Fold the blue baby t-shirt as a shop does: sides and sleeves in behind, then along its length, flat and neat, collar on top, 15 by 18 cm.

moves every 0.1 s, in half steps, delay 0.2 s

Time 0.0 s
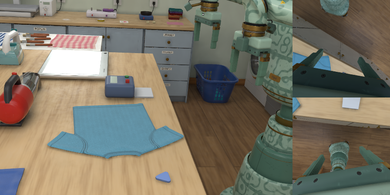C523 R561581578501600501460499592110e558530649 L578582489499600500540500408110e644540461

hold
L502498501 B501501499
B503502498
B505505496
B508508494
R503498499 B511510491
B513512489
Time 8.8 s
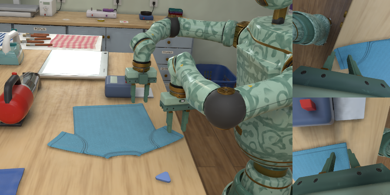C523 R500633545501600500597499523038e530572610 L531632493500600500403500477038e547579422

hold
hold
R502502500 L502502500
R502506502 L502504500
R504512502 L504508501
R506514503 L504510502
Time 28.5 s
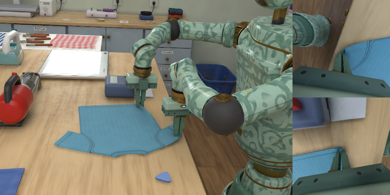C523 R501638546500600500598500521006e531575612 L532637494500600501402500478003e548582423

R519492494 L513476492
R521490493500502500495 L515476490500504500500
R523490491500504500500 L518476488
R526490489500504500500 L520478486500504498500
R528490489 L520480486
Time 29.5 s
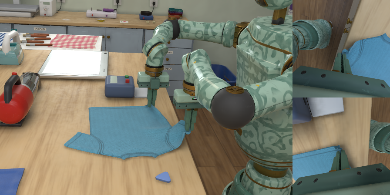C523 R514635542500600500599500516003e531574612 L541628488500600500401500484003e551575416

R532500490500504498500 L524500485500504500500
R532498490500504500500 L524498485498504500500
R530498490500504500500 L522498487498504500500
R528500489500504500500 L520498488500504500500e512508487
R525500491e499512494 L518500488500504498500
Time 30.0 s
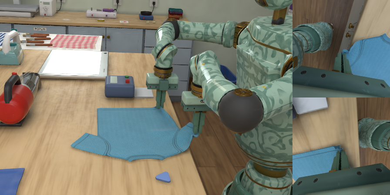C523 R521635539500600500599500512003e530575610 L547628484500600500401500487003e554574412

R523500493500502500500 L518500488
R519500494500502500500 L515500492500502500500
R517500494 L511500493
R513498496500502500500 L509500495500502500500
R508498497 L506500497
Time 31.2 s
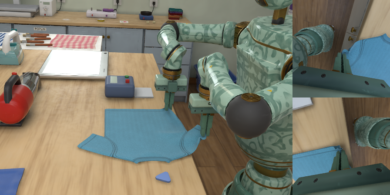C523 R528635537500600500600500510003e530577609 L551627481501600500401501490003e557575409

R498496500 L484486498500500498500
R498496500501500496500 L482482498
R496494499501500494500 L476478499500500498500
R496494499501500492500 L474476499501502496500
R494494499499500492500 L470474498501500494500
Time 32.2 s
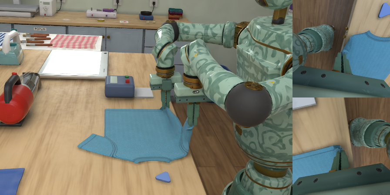C523 R525633537513599501599487509003e529576607 L538617480507600501401507490003e555568410

R490494501503500480500 L454484496502500484500
R490494499503500478500 L452490494500500484500
R490496499501500478500 L452500494500500484500
R490498499501500476500 L450508496502500484500
R492502499503500476500 L450516496502500482500
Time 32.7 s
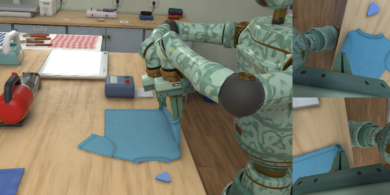C523 R522631536531595503595469509003e528575602 L526613479521598502403521490003e551566416

R492502499503500478500 L452522494502500482500
R492504499503500480500 L456530494502500484500
R492504501503500480500 L460532497502500486500
R494504499502500482500 L464534497500500488500
R494504499502500484500 L468536498500500488500
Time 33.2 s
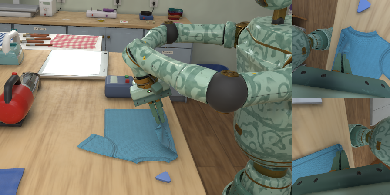C523 R520632536549587505587451508003e526575596 L514618477537593505408537491003e545570425

R496506499502500486500 L472534496501500490500
R496506499502500488500 L476532497501500492500
R498506500501500490500 L480530497501500494500
R498504500501500492500 L484526498499500494500
R498504502501500494500 L488522500
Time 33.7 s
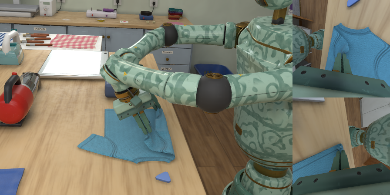C523 R518633536560580506579440508003e525576590 L506627476546589505412546491003e541575435

R500502502501500494500 L490518501501500496500
R500502500 L494512499
R500500500500500498500 L498506500
L500502500
R502498500
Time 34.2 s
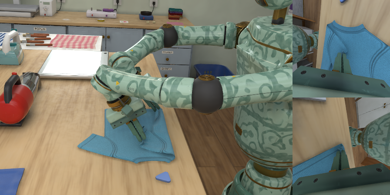C523 R517634536564577506576436507003e525577588 L503632476550587506414550491003e540578440

hold
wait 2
R498500500 L502500500
R496502499 L504502501
R496500499 L506504501
R496498499500500500511 L506502501500500498511
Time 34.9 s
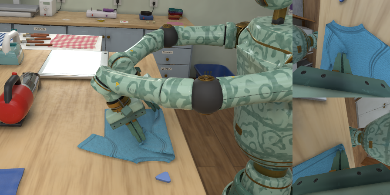C523 R517634536564577506576436507003e525577588 L503632476549587505414550491003e540578440

R500496500 L506498501
R506494501500500500508 L506494501500500500509
R508492501 L506494499
R508492501 L506494501
R502494500 L500496500500500502500
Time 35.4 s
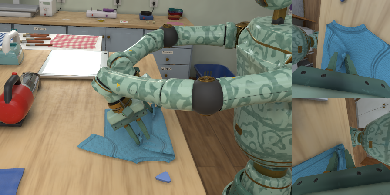C523 R517634536564576506576436507022e525576588 L504632476550587506414550491023e540578438

R492498499 L494498499499500504500
R484500498 L486498498499500508500
R478500497499498504500 L480498497498500512500
R472498496499500510500 L476496499498500516500
R468498496498500516500 L474496499498500518500
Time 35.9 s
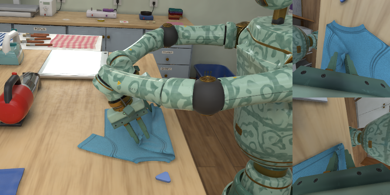C523 R515633535564577506576436507022e525575586 L503632476546589505412546491023e540577438

R468496498497500522500 L474494497498500518500
R468494498499500526504 L472492496498500518503
R470488496498500532500 L474488499497500522500e503504490
R472482496497500536506 L474482499499502522504
R474472497495500538500 L476474497499500524500
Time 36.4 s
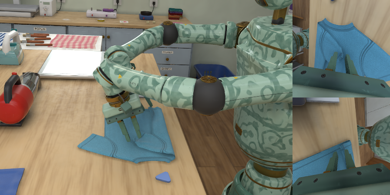C523 R507632535550587505586450508026e525572587 L495631475532595503406532490026e541577437

R478468497495500538504 L480468497497500524503
R484464498495500538500 L484464498497500524500
R488460498495500538504 L486462498499500524504
R492464499495500536500 L490468499499500522500
R494470499496500532500e506492529 L494474499498500518500
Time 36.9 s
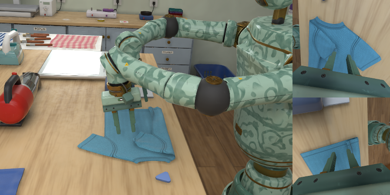C523 R501625534518598502598482510038e526566597 L490623475511599501401512490038e543575431

R498484500498500518500 L498484500499500510500
L500494500499500504500
hold
L502500500
hold
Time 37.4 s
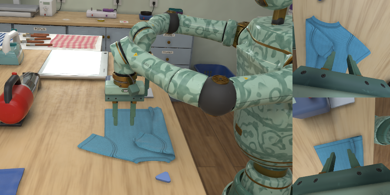C523 R499620534500600500599500510038e527565601 L488619475500600500401500490037e544574429

hold
L502498500
hold
hold
L502498502
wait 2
B501501500
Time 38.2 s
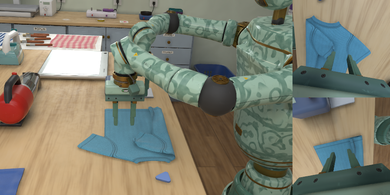C523 R500620534500600500599500510038e527565601 L489619475500600500401500490037e544573429

B504503500
B508506500
B512509500
L500500498 B515512500
B518514500
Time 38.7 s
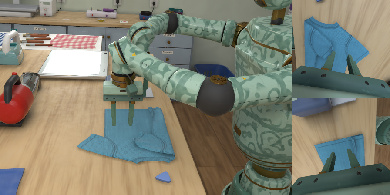C523 R497620531500600500599500510038e524565598 L486618472500600500401500490037e541573426

B519515500
B520516501
B520515501
R502498500 B518513500
B515512500
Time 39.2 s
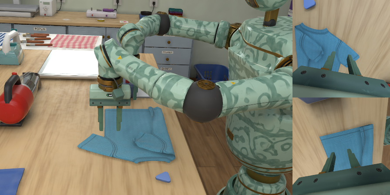C523 R488620522501600500599500510038e515565589 L477619463501600500401501490037e532573417

B511509500
B507506500
hold
hold
hold
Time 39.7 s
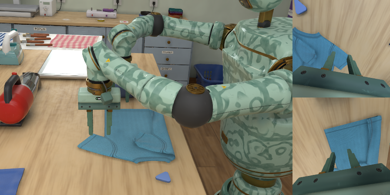C523 R483620518501600500599499510038e511565585 L472619459501600500401501490037e528573413

R500502502 L497502504
R495506505 L493506505
R492512513 L490512513
R489516519 L486516516
R487520522 L481520522
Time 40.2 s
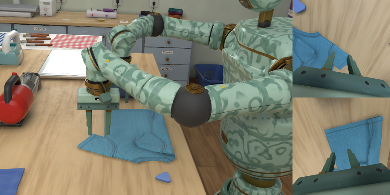C523 R483622519500600500599500510038e511566586 L471620460501600500401501490037e527574415

R485524524500500500497 L479522525
R482526526 L477526525500500502500
R482526528 L474526527
R482526528 L474526527
R482524526500500502500 L477524525
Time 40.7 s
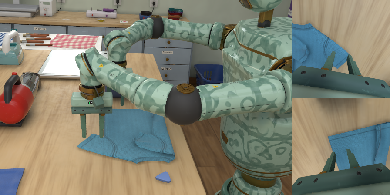C523 R478628526501600500599499510035e512569589 L465626466501600500401501490037e524578424

R485522524 L479522521
R487518519 L483518520
R492512513 L488512515
R495508509 L491508509
L496502503500502502500
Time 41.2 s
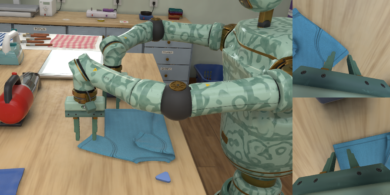C523 R475634531500600500599500510035e513572592 L460632472501600500401501490037e522580434

L500500502
hold
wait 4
R502496500
hold
hold
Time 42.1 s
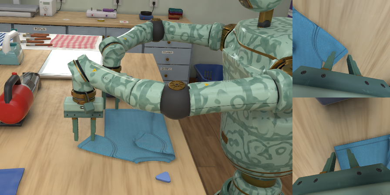C523 R474634532500600500599500510035e513572593 L460633473500600500400500491037e522580435

hold
R500502500 L502502500
R500504500 L502504498
R500508498 L501508496
R498510498 L499510496
R498514500 L501514496
R498512500 L501512496
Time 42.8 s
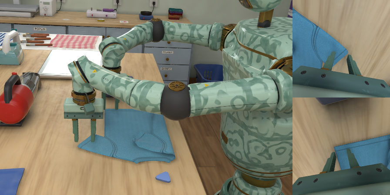C523 R474635532500600500599500510035e513573592 L459634472500600500400500491037e522581435

R500510500 L501510496
R500506500 L501506496
hold
R500500500500502500497 L500500500500500500497
R500500500500502500496
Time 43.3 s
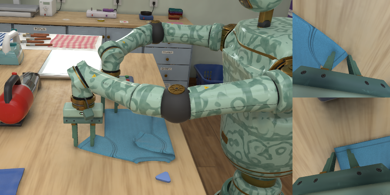C523 R473638532500600500599500510035e513574592 L459637471500600500400500491037e522583435

hold
R502500500500500502503
hold
hold
hold
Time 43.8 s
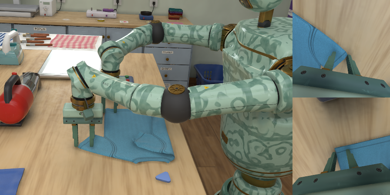C523 R473638532500600500600500509034e513574592 L459637471500600500400500491034e522583435

R500502500 L502502498500500500503
L502504500
L500504500
L500504500500500500497
hold
hold
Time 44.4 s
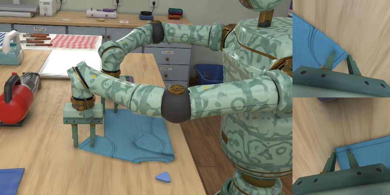C523 R473638532500600499600500509034e513574592 L459637471500600500400500491038e522583435

hold
hold
R502502500500500500497 L502504500500500502497
R504502501500500500493 L504504501500500502504
R504502501 L506504501500500500506
R504502501500500500497 L506504501500500500505
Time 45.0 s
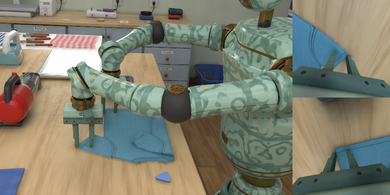C523 R474638532500600499600500509027e513574592 L459637471499600500400499491028e522583434

R506502501 L506504501
R506502501500498500496 L506504501500498500497
R506502501 L506504501
R504502501500500500497 L506504499500500498497
R506502501 L506504499
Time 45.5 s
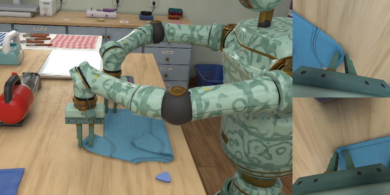C523 R475638532500600499599500510020e513574593 L461637471499600500401499490020e523583433

R506502501500500500497 L506504499500500500496
R506502501 L506504501
R504502501502500500493 L506504501500500500493
R506502501500500500493 L506504501500500500493
R508502501500500500500 L508504499
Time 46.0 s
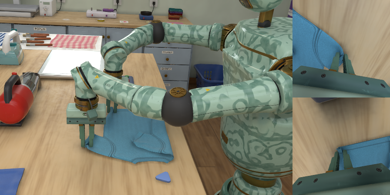C523 R476638532500600500600500510004e513574593 L462637471500600500400500490004e523583432

hold
R506502501 L506504501
L504504501
hold
hold
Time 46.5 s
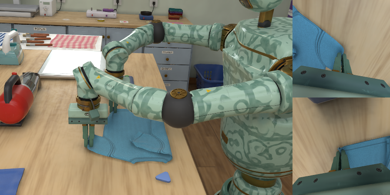C523 R477638532500600500600500510004e514574594 L463637471499600500400499490004e523584430

L504498501
R502500500 L504494501
R504500501 L506488501
R504498501 L508484503
R504494501 L512480502
R504492501500500502495 L514478502
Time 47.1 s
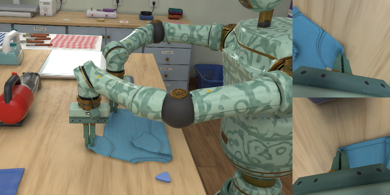C523 R477638532500600500600500510004e514574594 L464635472500600500400500490004e523583429

R504490501 L516472500
R504490501 L518470502
R504490501500500502500 L522468503500500500500
R504490501499500504500 L526468501500500502500
R506488501499500506500 L528466502499500504500
